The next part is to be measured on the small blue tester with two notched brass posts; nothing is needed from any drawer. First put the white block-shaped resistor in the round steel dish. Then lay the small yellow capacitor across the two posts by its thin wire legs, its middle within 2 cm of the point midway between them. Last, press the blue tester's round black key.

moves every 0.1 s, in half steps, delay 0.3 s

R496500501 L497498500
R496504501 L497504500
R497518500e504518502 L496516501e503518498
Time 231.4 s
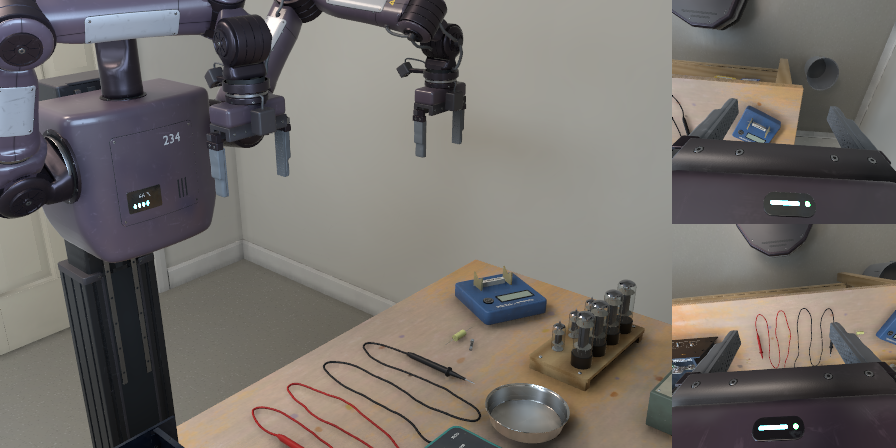C523 R465597522500600500571500571110e392532499 L549615617500600500571500571110e479539648

R497534500e504536502 L496532501e503536498
R497546500e504546499 L497546500e504546499
R497548500e505546497 L497548500e506546501
R496544501e503544498 L497544500e504544499
R496538501e503542500 L497538500e503540498
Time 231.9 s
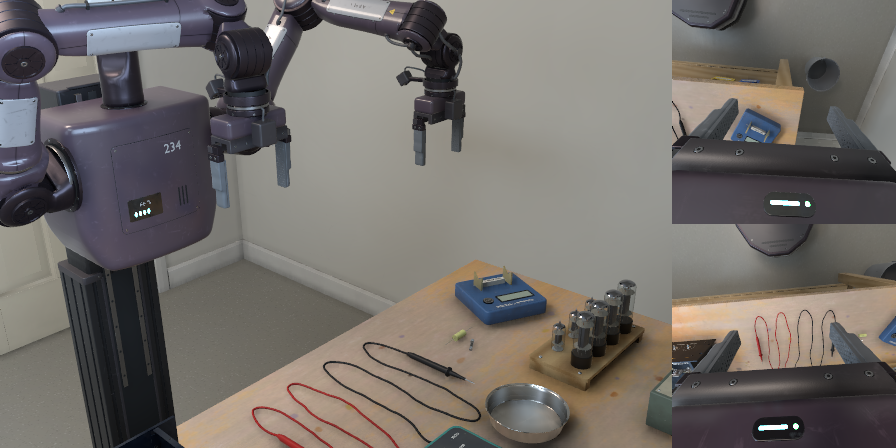C523 R465605522500600500571500571110e392539498 L549622617500600500571500571110e480546649

R496532501e502538506 L496530501e502538496
R497520500e501530512 L496518501e499530491
hold
hold
R496500501
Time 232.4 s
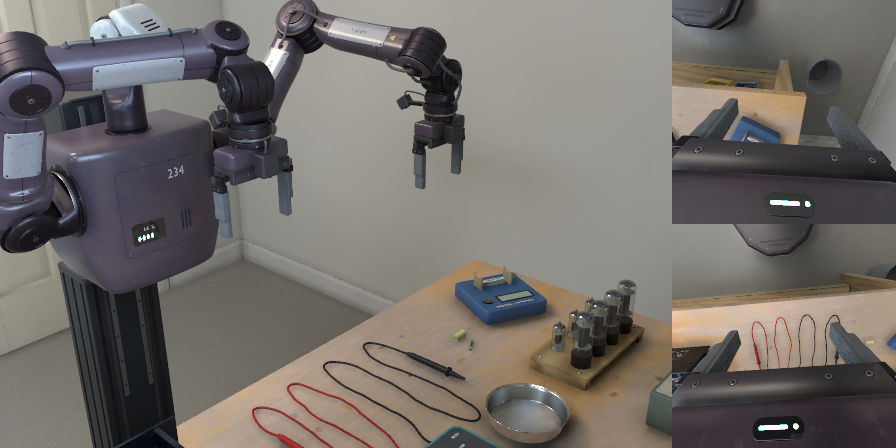C523 R465615522500600500571500571110e392549499 L549633617500600500571500571110e479556648

hold
hold
R513506508501472492495e493494505 L501502492500512500500
R532514517502444486489e493496500 L506504481500526500500
R536516519503434483500e500506490 L508504477500530500500
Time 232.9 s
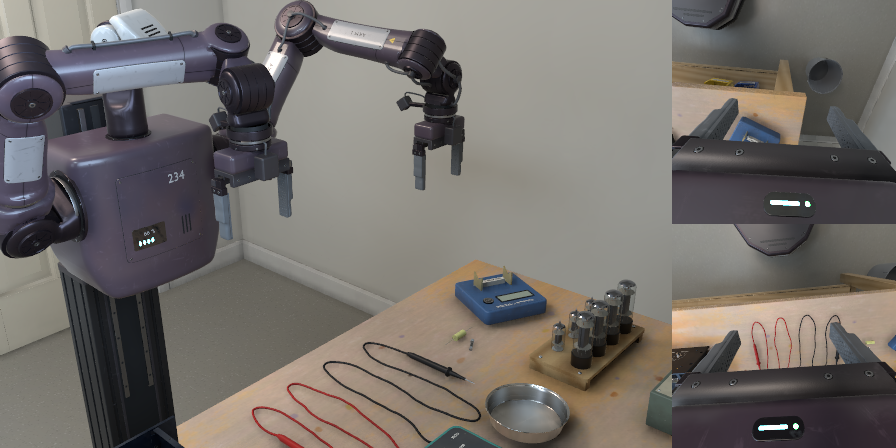C523 R465615522500600500571500571110e392550499 L549633617500600500571500571110e479556648

R536516519502434482484e503510483 L508504477500528500494
R537516520500434480500e505510487 L508504477499528498500
R537514520498434480493e506508491 L508504480499530498487
R534514520495436479500e506508491 L506504481500530500500
R534514520495436479495e509508491 L506504481500528500487e518504484
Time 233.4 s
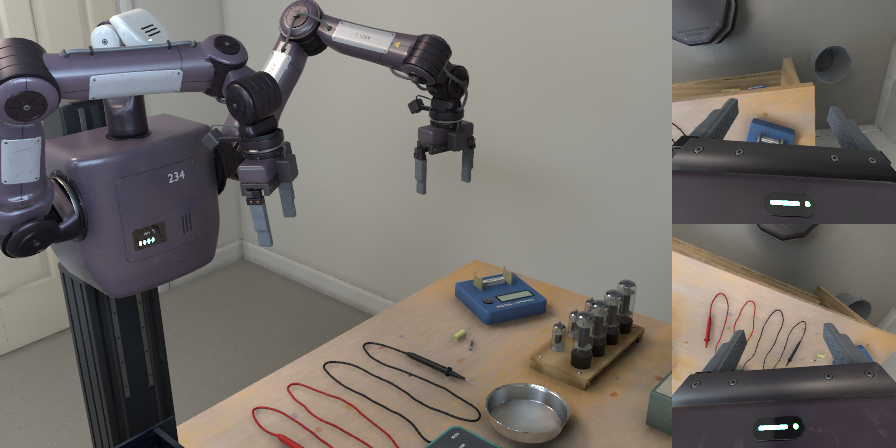C523 R475619527514599506518492598094e391550497 L552634611500600500587500550110e482555643

R536514519494436477500e508506494 L507504478499528498500
R537514520490438475494 L509506479499530498493
R534514520487438475500 L509504479500530500500e520506483
R534514520487438475495 L507504478500528500494e522512487
R537512520484440474500 L507506478500528500500e518508484
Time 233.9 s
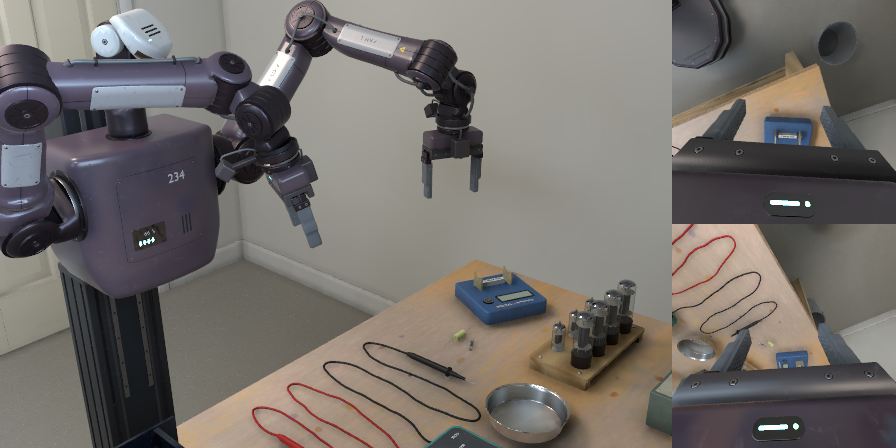C523 R486624532529595512456502590077e392552495 L555636606500600500597500523085e485555639

R536512519481440474494 L508504480500528500494e515502480
R534512520480440472500 L508502480499530498500e517504483
R533514518480442472495 L507504478499530498494e521510488
R534514520479444471500 L507504478500528500500e519508482
R536512519476444470494 L508504480502528499494e515502477
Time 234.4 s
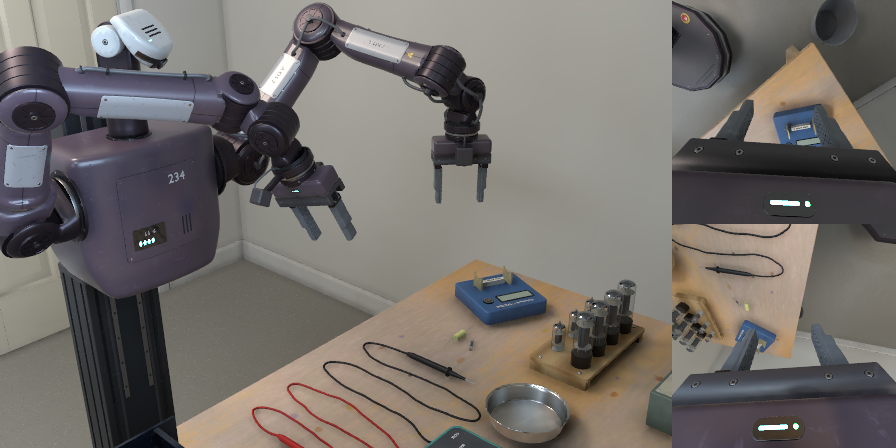C523 R497628538542589518417529548066e395553496 L558638599500600500600500494073e490557636

R536512519474444470500 L507504478502528499500e517506478
R536512519472446468495 L507504478500528500493e519510482
R534512520471448466500 L508504480498530501500e516508481
R534510520471450466494 L508504480499530498494
R534512520468450466500 L507506478499528498500e514506478
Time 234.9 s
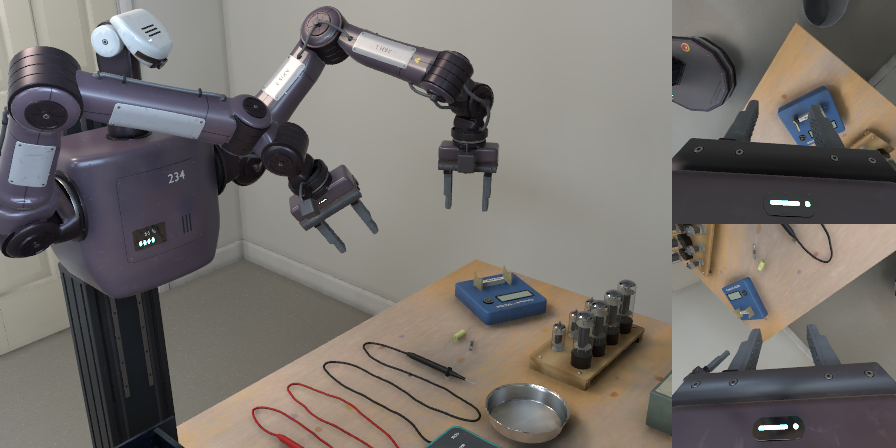C523 R508632543554580524419558490050e400553499 L561639593500600501594500467054e494558631

R534512517466452466500 L507504478500528500494e519512479
R534510517464454464500 L508506480500528500500e519510479
R534510520464454464500 L508508480500528500494e517510478
R534512520462456463500e533524506 L508508480499530498500e514510478
R534512517461460462500e536534489 L506508481499530498500e515512480
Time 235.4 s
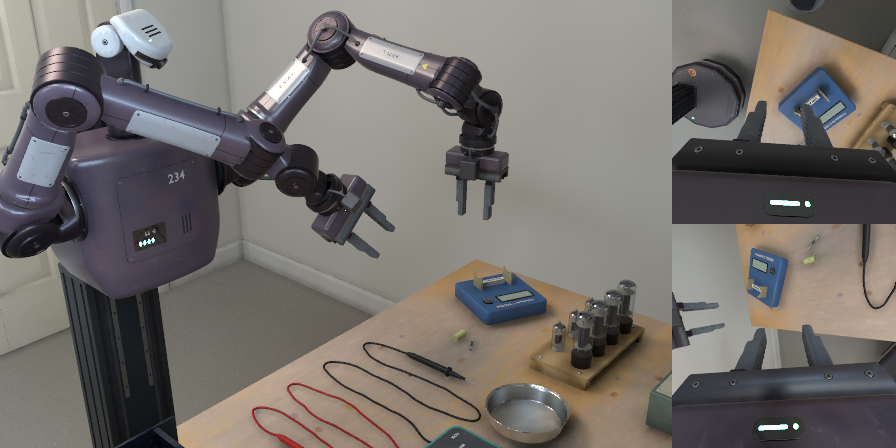C523 R518635549566569529457567439044e406554505 L564642587500600500582500442042e497560627

R533510518461460462500e537536486 L505508479500528500500e519514482
R534510520459460463500e538540485 L506510481500528500500e518512480
R533512518456464463500e537546483 L506512481500530500500e516512481
R532514517455466461500e536550482 L504512482500530500500e516516481
R530518518455466461500e536556482 L504514485500528500500e514514482
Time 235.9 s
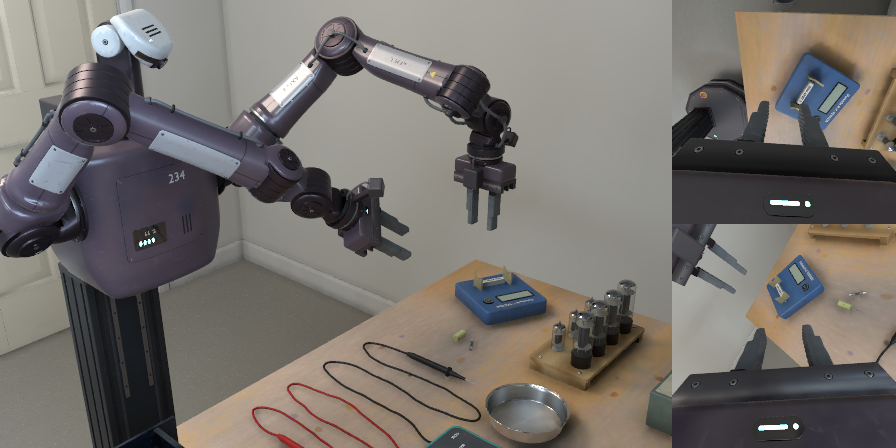C523 R529639554575556534509543410044e415562504 L567645582500600500562500421036e501562622

R533522518459470463500e537562483 L506514484499528498500e514514482
R537534520477482477500e542572490 L504516482499528498500e516518481
R541546523491494491500e545582497 L506518484500524500500e517518478
R536546519e538578498 L508522480500514500500
R524534513500500500500e527562500 L508526477
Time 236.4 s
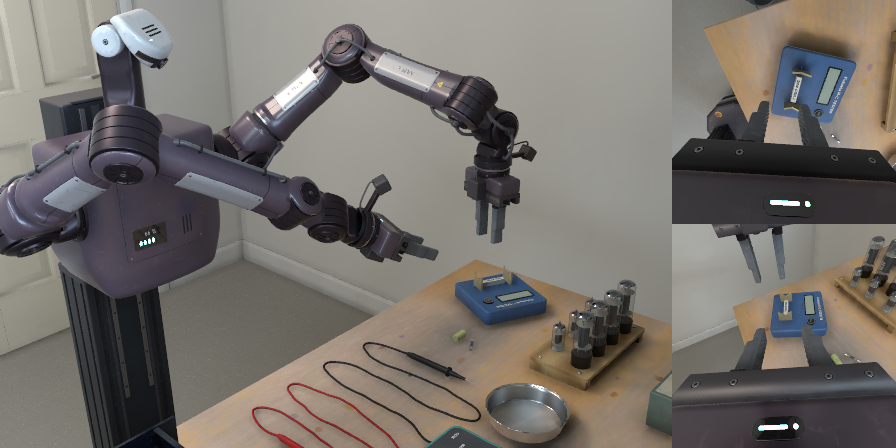C523 R539646559582544537541501409044e425577499 L569649577500600500537500407036e504566619

R509518506 L502516486
hold
hold
L496496501
hold
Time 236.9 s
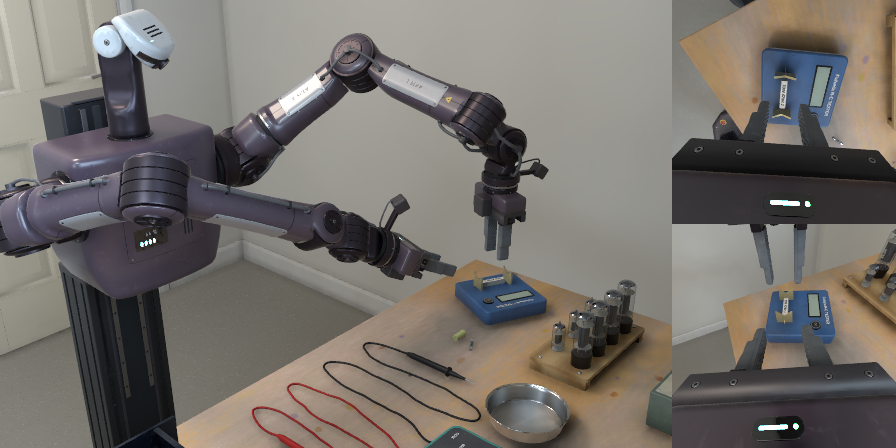C523 R546654562582544537542500409044e431590499 L571654573500600500531500405036e507569615

hold
hold
L494496499
R494496499
hold
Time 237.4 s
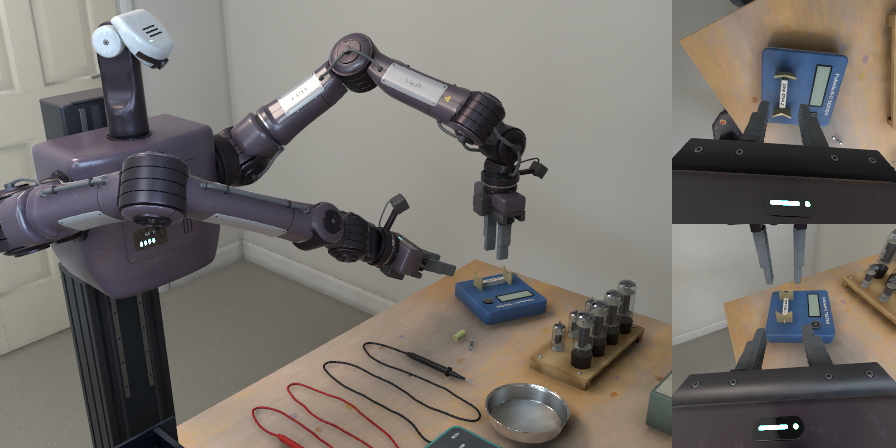C523 R546654562582544537542500409044e431590499 L571654573500600500532500405036e507569615

hold
hold
L496522501500500500494e516522501
L494546502500500500483e523534508
L497556502
L497552500
